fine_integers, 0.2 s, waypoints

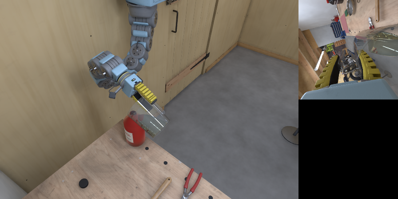R 522 418 331, 1 93 -36, 0 -36 -93, 45. Camera 916 767 874, -53 -48 -70, -66 75 -2
52230,41770,33074,-19383,58,-73,4549

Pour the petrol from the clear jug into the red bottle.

52223,41628,33274,-19260,54,-80,3576
